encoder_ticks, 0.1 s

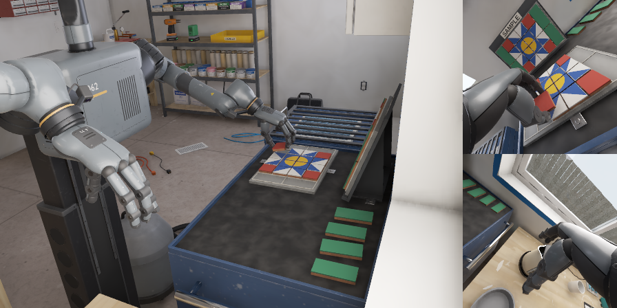R joints 55 138 -56 130 -67 42 -165, 418 -332 272, 0 0 -100, 100 0 0, 96, tips 17 -13 122, 29 106 123, 6 107 125, -18 107 121. L joints -48 62 12 135 21 -35 39, 411 416 58, 22 8 -97, -97 1 -22, 40, tips 17 -17 123, 26 -74 124, 6 -74 124, -14 -42 56. Torso joints 780. Base. Camera 844 -728 597, -43 80 -42, 89 45 -7
2677,3619,1411,3530,1288,2527,170,96,17,-13,122,29,106,123,6,107,125,-18,107,121,1501,2750,2189,3585,2282,1650,2492,40,17,-17,123,26,-74,124,6,-74,124,-14,-42,56,780,0,0,2048

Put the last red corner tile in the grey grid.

2676,3619,1410,3529,1287,2525,170,96,17,-13,122,29,106,124,6,107,125,-18,107,121,1474,2764,2217,3549,2314,1701,2470,25,17,-26,122,26,-69,124,6,-70,123,-13,-42,57,781,0,0,2048
